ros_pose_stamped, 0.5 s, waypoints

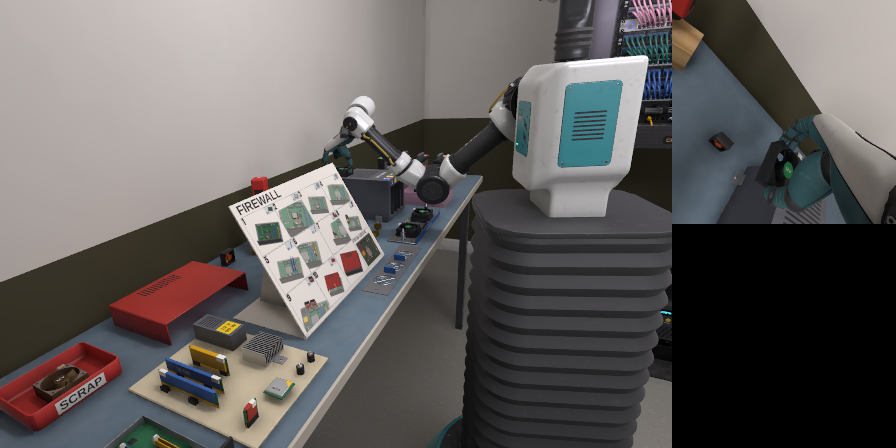R 541 -395 199, -8 -26 -96, 95 -30 0, 54, tips 15 12 124, 24 82 125, 6 82 126, -10 42 56, -22 41 51. Base. Camera 336 899 479, 16 -93 -34, -99 -15 -6
pose: {position: {x: 0.5410, y: -0.3950, z: 0.1989}, orientation: {x: 0.800, y: 0.584, z: -0.112, w: 0.081}}
gripper: {position: 0.0545}
thumb: {thumb_x: 0.0150, thumb_y: 0.0123, thumb_z: 0.1245}
index: {index_x: 0.0236, index_y: 0.0817, index_z: 0.1255}
middle: {middle_x: 0.0065, middle_y: 0.0818, middle_z: 0.1256}
ring: {ring_x: -0.0101, ring_y: 0.0420, ring_z: 0.0563}
little: {little_x: -0.0218, little_y: 0.0415, little_z: 0.0513}
base: {forward: 0.0000, left: 0.0000, turn_left: 0.000}

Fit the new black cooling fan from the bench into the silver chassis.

pose: {position: {x: 0.5337, y: -0.3931, z: 0.2030}, orientation: {x: 0.800, y: 0.584, z: -0.110, w: 0.085}}
gripper: {position: 0.0395}
thumb: {thumb_x: 0.0162, thumb_y: 0.0356, thumb_z: 0.1205}
index: {index_x: 0.0226, index_y: 0.0698, index_z: 0.1244}
middle: {middle_x: 0.0062, middle_y: 0.0688, middle_z: 0.1232}
ring: {ring_x: -0.0106, ring_y: 0.0415, ring_z: 0.0568}
little: {little_x: -0.0211, little_y: 0.0406, little_z: 0.0520}
base: {forward: -0.1028, left: 0.0214, turn_left: -0.003}
